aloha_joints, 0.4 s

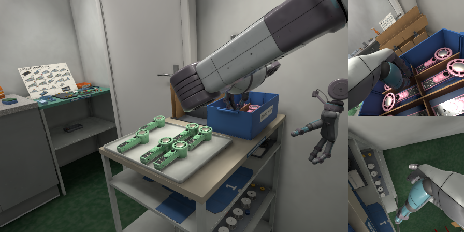R joints -17 13 -5 137 26 -97 142, 302 -120 789, 39 72 -57, -41 -42 -81, 119, tips 21 -14 152, 30 130 154, 6 130 155. L joints 70 23 -84 111 17 -101 96, 608 -59 902, 8 3 -100, -96 -27 -9, 3, tips 21 -46 152, 34 -69 154, 8 -70 153. Torso joints 540. Base. Camera -59 763 1237, 78 -53 -33, -58 -81 -7
[1.218, 0.393, -1.471, 1.936, 0.288, -1.757, 1.669, 0.02, 0.021, -0.046, 0.152, 0.034, -0.069, 0.154, 0.008, -0.070, 0.153, -0.299, 0.230, -0.095, 2.394, 0.458, -1.685, 2.477, 1.00, 0.021, -0.014, 0.152, 0.030, 0.130, 0.154, 0.006, 0.130, 0.155, 0.540, 0.000, 0.000, 0.000]

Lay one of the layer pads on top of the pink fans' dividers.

[1.278, 0.395, -1.371, 1.978, 0.457, -1.826, 1.620, 0.04, 0.021, -0.045, 0.153, 0.034, -0.071, 0.154, 0.009, -0.071, 0.154, -0.300, 0.230, -0.095, 2.393, 0.458, -1.684, 2.477, 1.00, 0.021, -0.014, 0.152, 0.030, 0.130, 0.154, 0.006, 0.130, 0.155, 0.540, 0.000, 0.000, 0.000]
